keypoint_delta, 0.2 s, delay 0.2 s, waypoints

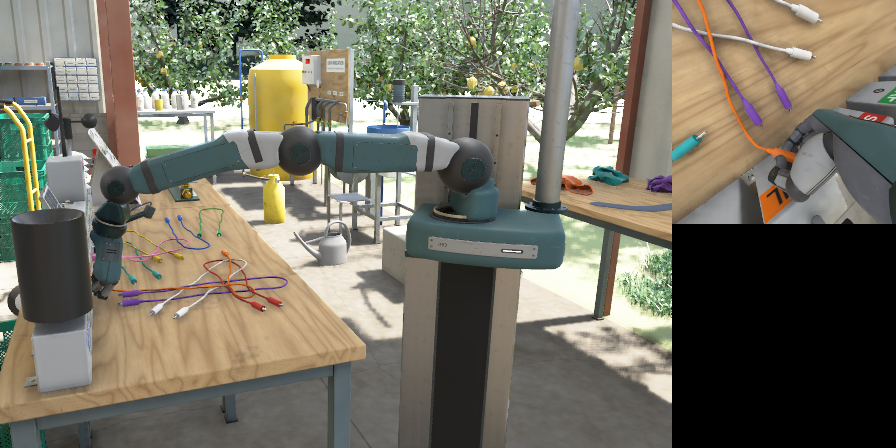R -503 447 1180, -59 66 47, 25 70 -67, 0, tips 20 36 106, 19 57 108, 6 45 62. Base. Camera 482, 0 25 97, 100 -1 0

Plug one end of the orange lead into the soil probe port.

R501500499503503499501497505t503527480i507474477m500500500 B500500500
